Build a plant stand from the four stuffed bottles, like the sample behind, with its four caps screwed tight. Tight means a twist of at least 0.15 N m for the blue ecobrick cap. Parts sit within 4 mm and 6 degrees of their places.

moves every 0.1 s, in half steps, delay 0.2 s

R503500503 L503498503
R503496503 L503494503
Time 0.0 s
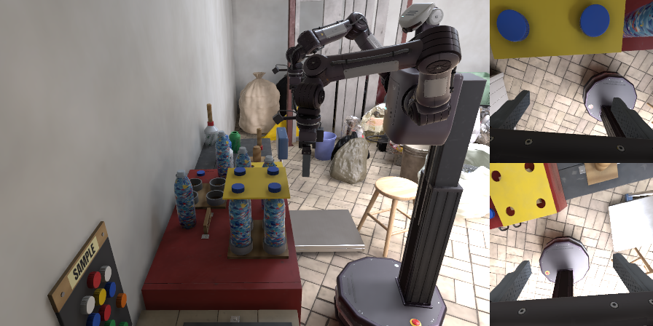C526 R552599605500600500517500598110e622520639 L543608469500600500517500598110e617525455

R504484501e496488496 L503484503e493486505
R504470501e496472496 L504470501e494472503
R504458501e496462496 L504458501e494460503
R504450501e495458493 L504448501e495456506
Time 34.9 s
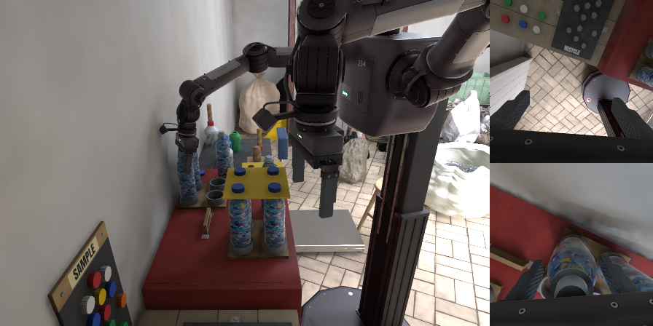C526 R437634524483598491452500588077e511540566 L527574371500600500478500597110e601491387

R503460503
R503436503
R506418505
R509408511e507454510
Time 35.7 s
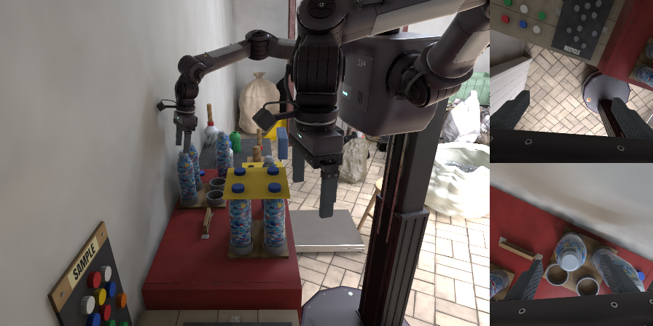C526 R438608526482598491452500588077e514526572 L527574371500600500478499597110e601490387

R510468525
R506484514
R503494506
hold
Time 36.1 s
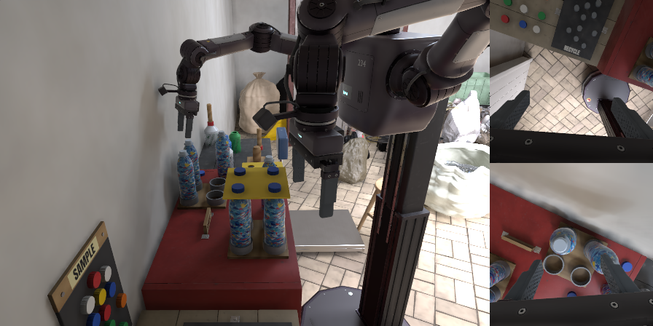C526 R440600532483598491452500588077e516523577 L527574371500600500478500598110e601490387

hold
hold
hold
R504500504
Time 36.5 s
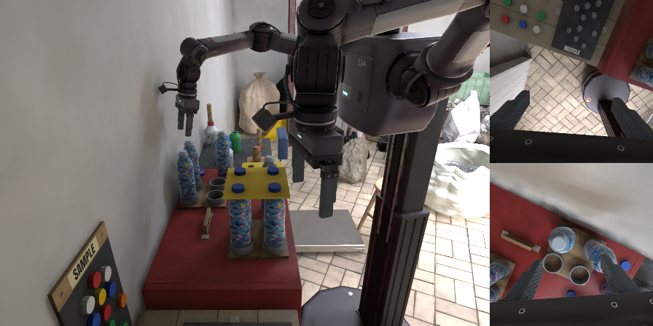C526 R440600532483598491452500588077e516523577 L527574371500600500478500598110e601490387

hold
R503500503
hold
hold
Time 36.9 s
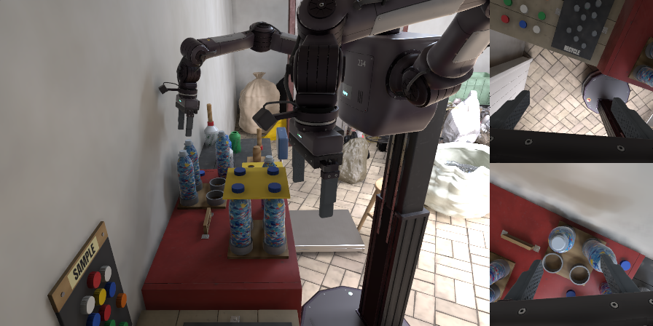C526 R440600532483598491452500588077e516523577 L527574371500600500478500597110e601490387

B500500499
B500504490
B501511473
B502518455
B503522444
B503524441
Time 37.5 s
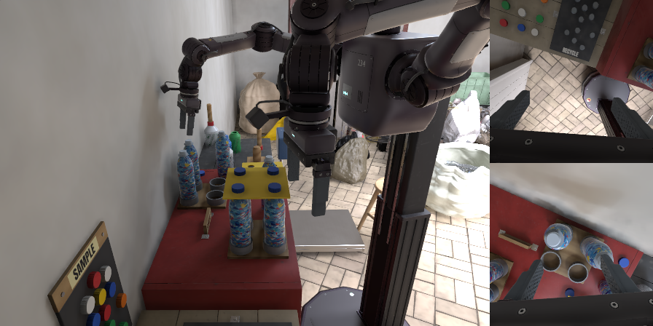C526 R443600539482598492457500590077e523523580 L520573374500600500483500599110e593490384

B503522445
B502517457
B502510474
hold
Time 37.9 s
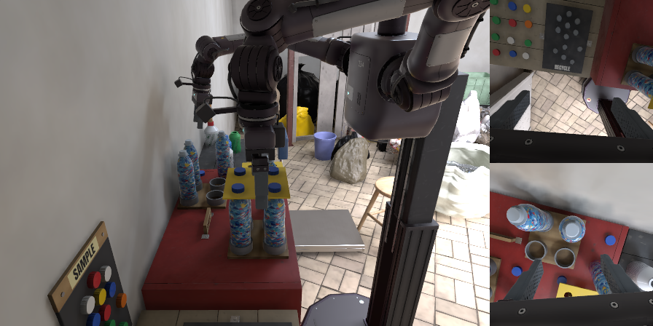C526 R453600558481598495475500597077e537523584 L499574381500600501502499600110e575490379

hold
hold
hold
hold
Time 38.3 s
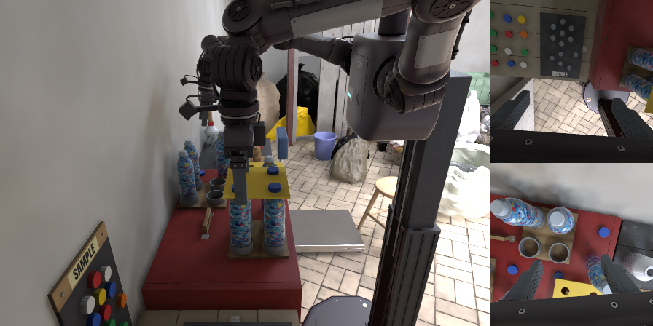C526 R454600561481598495476500597077e539523585 L497574383500600500503500600110e573490379

hold
hold
hold
hold
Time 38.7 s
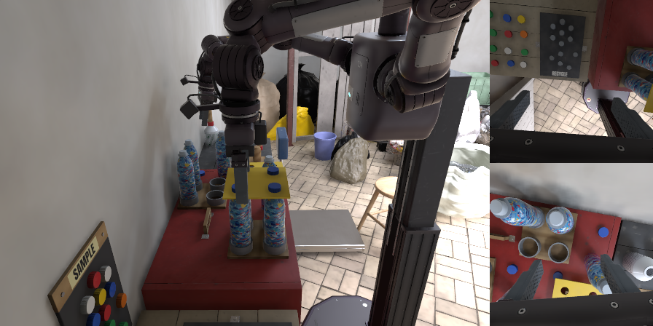C526 R454600560481598496476500597077e538523585 L497574383500600501503499600110e573490379

R512504514500496500517
R522510526500490500500
R531516540500486500500
R538522551500482500500
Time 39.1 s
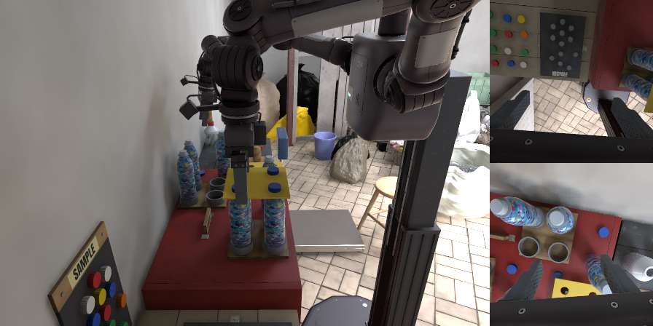C526 R455601562481598495474500597077e540523587 L497574383500600500503500600110e573490379

R542526558499482501500
R542528558499482501500
R537526548500482500500
R531522537500484500500
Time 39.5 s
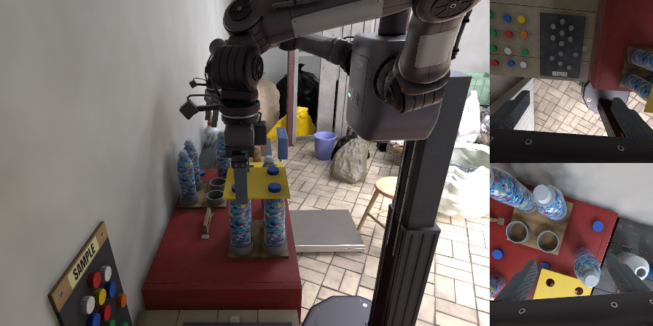C526 R463606573481598493462500592094e549526597 L497574383500600500503500600110e573490379

R522516526500490500500
R515512516
R507508507
hold
